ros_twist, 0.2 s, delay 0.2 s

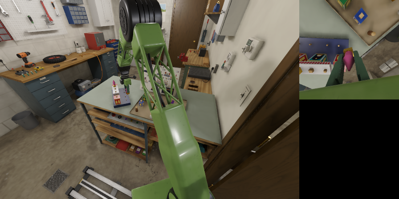R 844 167 160, -1 -1 -100, -93 -37 1, 26. Base. Head -14 38. Camera 24 173 691, 77 -20 -61, -25 -97 0

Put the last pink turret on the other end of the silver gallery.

twist: {linear: {x: 0.133, y: 0.172, z: 0.037}, angular: {x: 0.00, y: 0.03, z: -0.46}}
gripper: {position: 0.000}
cmd_vel: {linear: {x: 0.000, y: 0.000}, angular: {z: 0.00}}
head: {pan: 0.00, tilt: 0.00}
